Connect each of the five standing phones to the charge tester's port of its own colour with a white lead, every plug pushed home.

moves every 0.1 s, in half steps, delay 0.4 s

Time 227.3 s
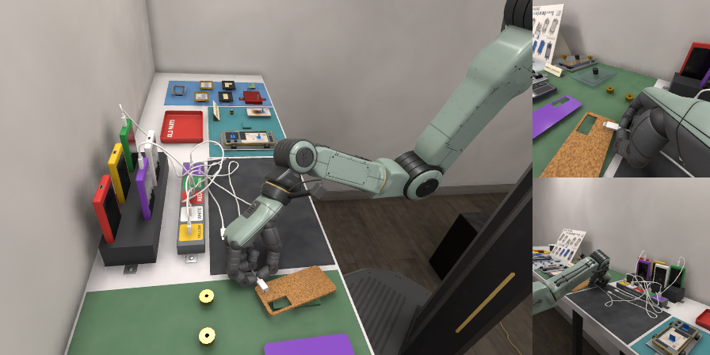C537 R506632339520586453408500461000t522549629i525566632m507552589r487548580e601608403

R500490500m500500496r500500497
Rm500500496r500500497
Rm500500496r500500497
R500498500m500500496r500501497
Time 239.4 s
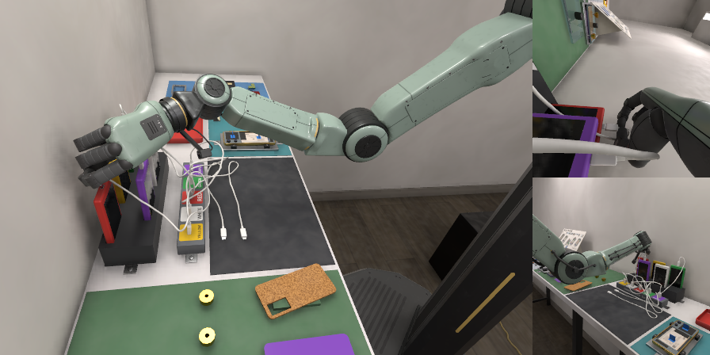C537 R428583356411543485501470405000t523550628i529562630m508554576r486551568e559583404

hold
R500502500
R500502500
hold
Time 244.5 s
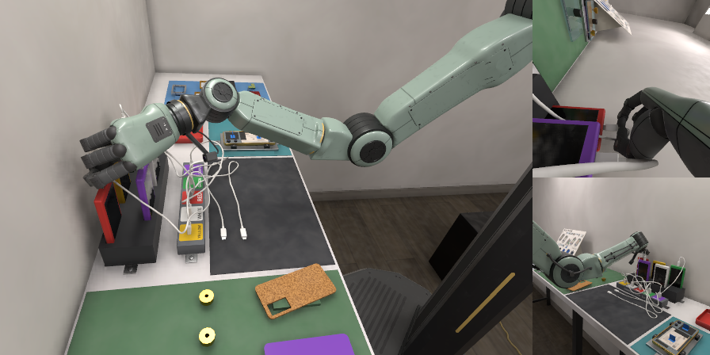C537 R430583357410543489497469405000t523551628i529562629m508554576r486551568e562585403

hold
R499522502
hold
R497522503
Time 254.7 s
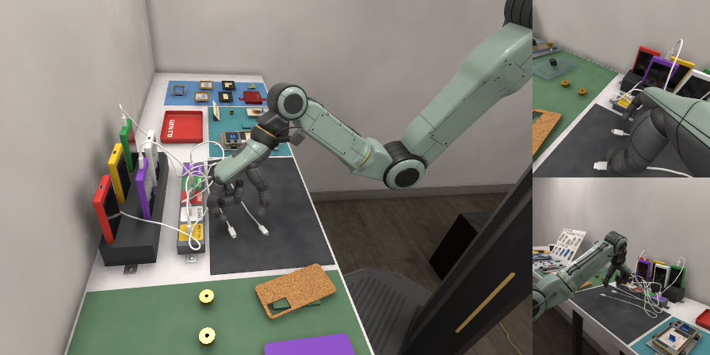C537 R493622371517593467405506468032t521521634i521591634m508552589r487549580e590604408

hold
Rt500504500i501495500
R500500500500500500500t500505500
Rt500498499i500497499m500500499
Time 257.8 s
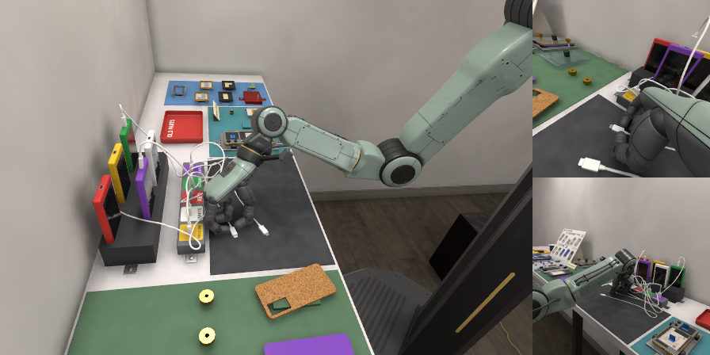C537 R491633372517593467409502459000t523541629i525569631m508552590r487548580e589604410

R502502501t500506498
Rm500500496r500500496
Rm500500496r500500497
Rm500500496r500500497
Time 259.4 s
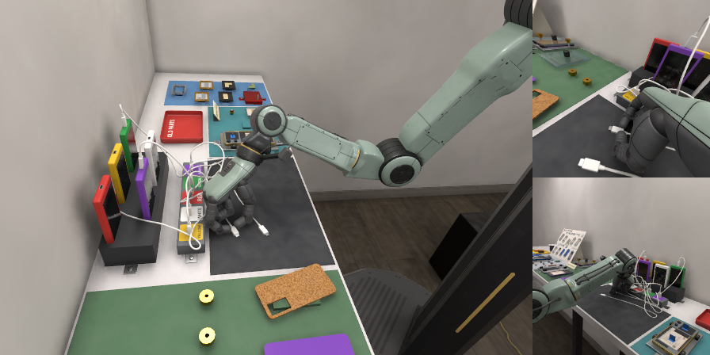C537 R491631372518593467409503459000t522542629i525568631m508554576r486551568e589603410

R500496500
hold
hold
R507494485
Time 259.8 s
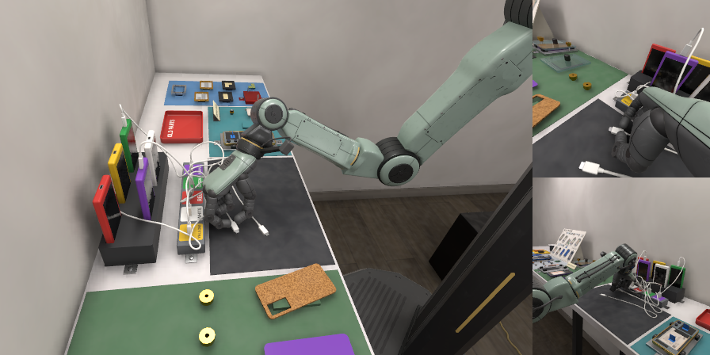C537 R491628372518593467409503459000t522542629i524568631m508553579r487550570e588603410

R515488466498500499500t500504498i501496498
R524486445496502499500m500500499r500501499
R533486429494504498500m500500498
R539490415493504496500t501505498m500501497r500501498
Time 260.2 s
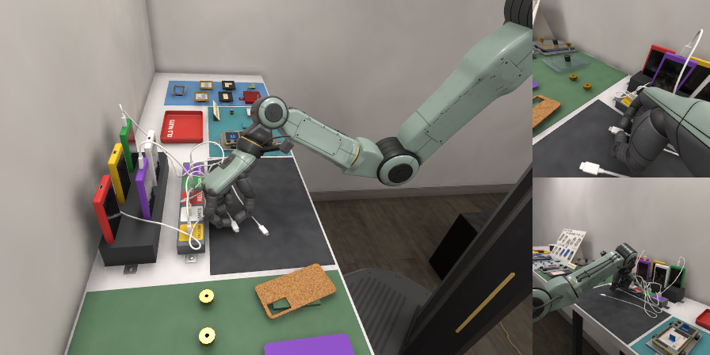C537 R491627371518593467409503459000t522542629i524568631m508553580r487550571e588603410

R541498406491504495500t501506498i501495498
R538512412494502495500t501507497i501494497m500501498r500500498
R533518429495502496500i501493497
R523520449m500500499
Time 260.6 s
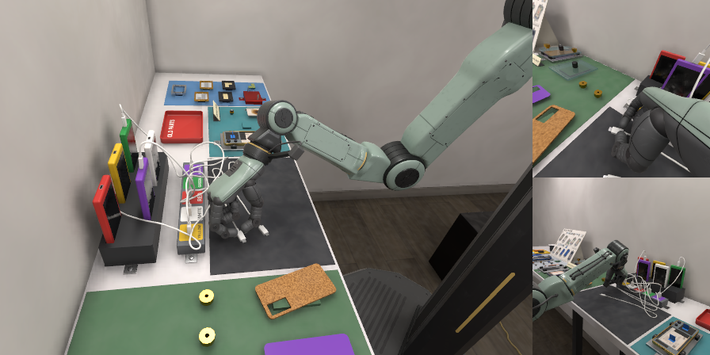C537 R497624358518591463408502460000t522542629i525568631m508553579r486551570e592605405

R515516469497500500500t501506497i501494497r500501499
R507510485t501504498i501496498
hold
Ri500496498r500500501
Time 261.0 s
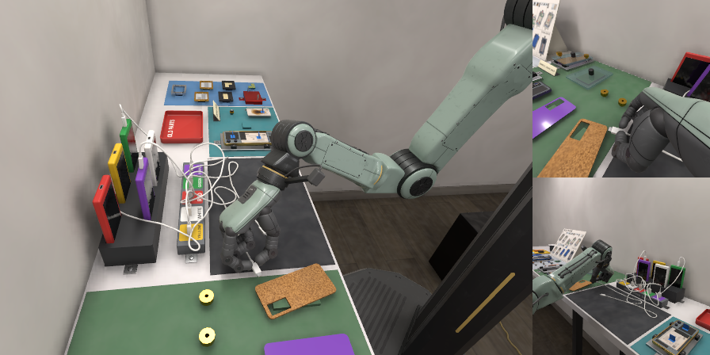C537 R505627340520589460408504462000t522542629i525568631m508554576r487551568e597606401

Rm500500501r500499501
hold
hold
R503502497
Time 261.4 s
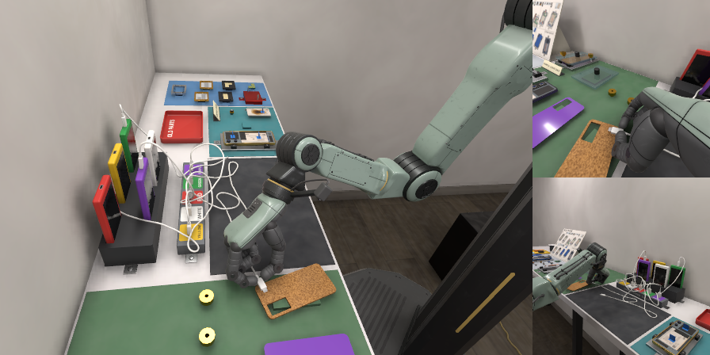C537 R506629337520589459408503462000t522542629i525568631m508554576r486552567e598607401

R505502497
R504504498
hold
R500502500
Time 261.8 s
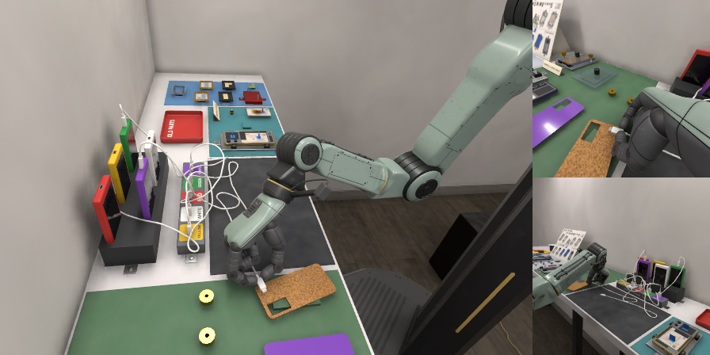C537 R506629337520589459408503462000t522542629i524568631m508554577r486551568e599607401

hold
hold
hold
Rt500502499i500498499
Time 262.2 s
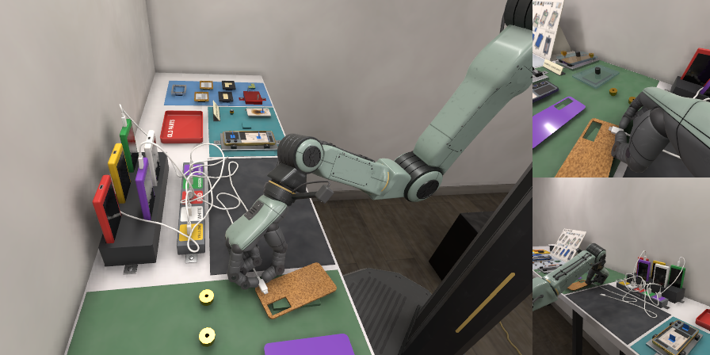C537 R507629337520589459408503462000t522542629i524568631m508554577r486551568e599607401

Rt500499500i500499500
Ri500501500
Rt500499500
Rt500499500i500502500m500500501r500500501
Rt500496500i499506500m500499506r500498505
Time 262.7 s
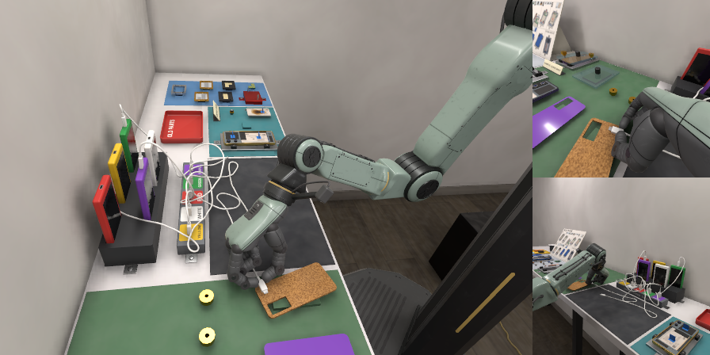C537 R507629337520589459408503462000t522542629i524568631m508554577r486551568e599607401

Rt500495500i499507499m500500507r500499506
Rm500500507r500499507
Rt500499500m500499506r500499506
Rm500499505r500499505
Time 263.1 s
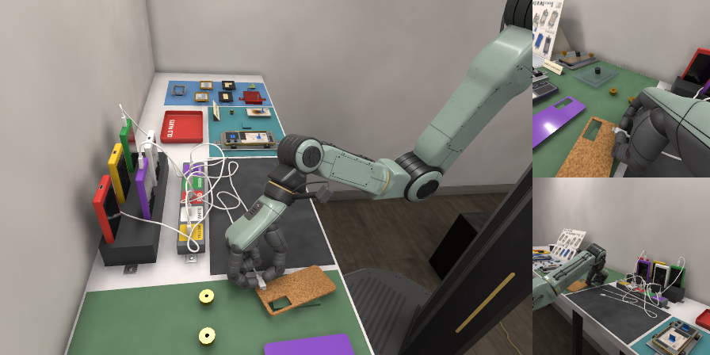C537 R507629337520589459408503462002t522541629i524569631m508554578r487551569e599607401

hold
Rm500500502
R500498500
R499498502
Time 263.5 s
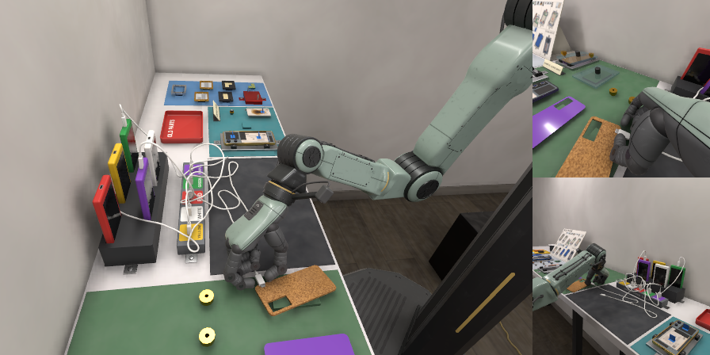C537 R507629337520589459408503462008t522537629i524576630m508552588r487549578e599607401

R496498505499494502500
R495500509497488503500
R495504512497488503500
R495508509496490502500
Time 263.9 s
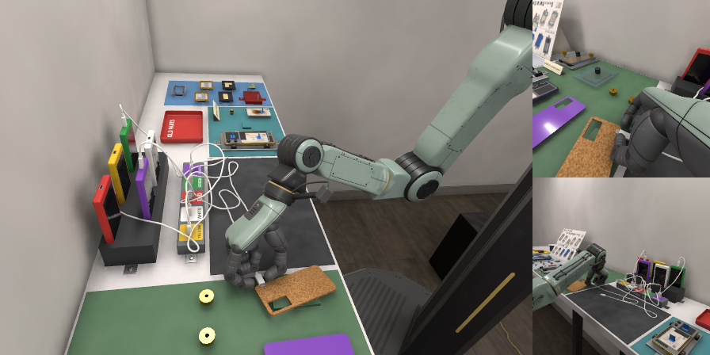C537 R507629337520589459408503462008t522537629i524576630m508552589r487549579e599607401

R498508506
R497508503499498502500
R500508500500498500500
hold
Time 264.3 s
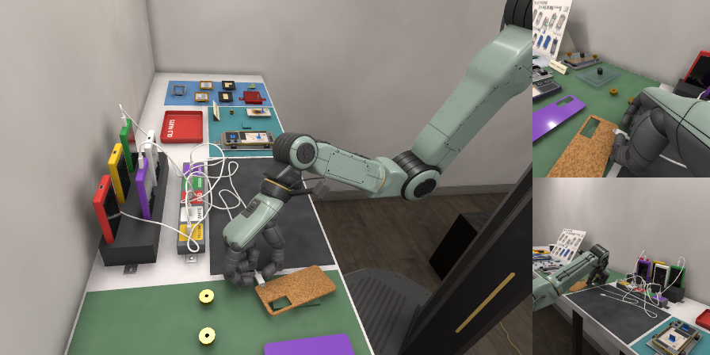C537 R506630339522589459411501455008t522537629i524576630m508552589r487549579e597606402

R500500500
hold
hold
hold
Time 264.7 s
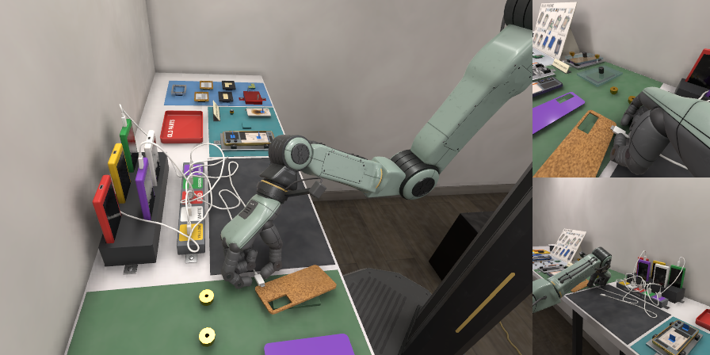C537 R505632339522588459412500453008t522537629i524576630m508552589r487549579e597606402

R499498504499502502500
R498496509497506500500
R499498514494510498500
R498502519493512496500
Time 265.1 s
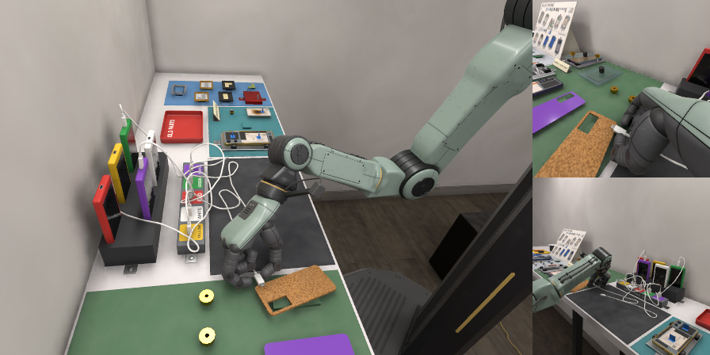C537 R505631339522588459412500453008t522537629i524576630m508552589r487549579e597606402

R496506515494510498500
R496508507497506497500
R500508503
hold
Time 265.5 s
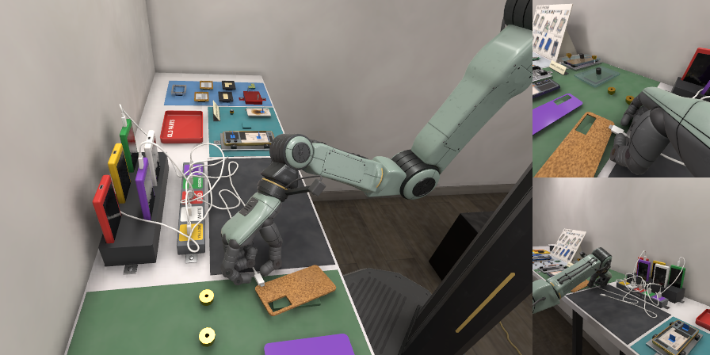C537 R505631341521587455409499458008t522537629i524576630m508552589r487549579e599607404

hold
hold
R502502501497502500500t500503500i500497500
R503502503496502499500t500504500i501495500
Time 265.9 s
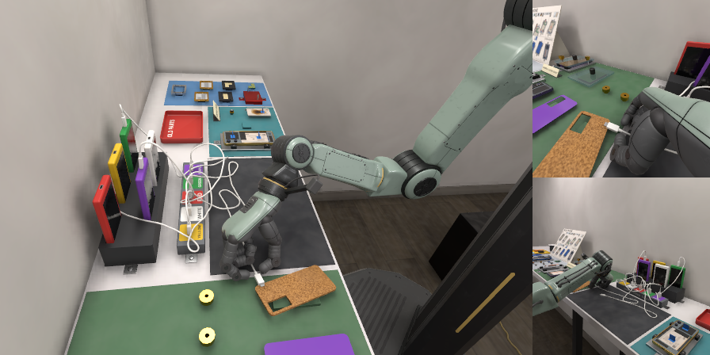C537 R504632342520585452408500461008t522537629i524576630m508552589r487549579e600608404

hold
Rt500502500i501495500
R500502500t500502500i500495500
Rt500502500i500495500
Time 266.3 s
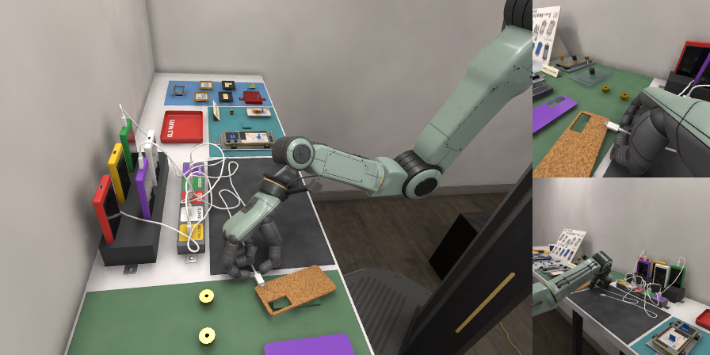C537 R505633343520585450407500462005t522539629i524574630m508552589r487549579e601608405

Rt500503500i500495500
Rt500504500i501495500
Rt500504500i501495500
Rt500499500i501495499
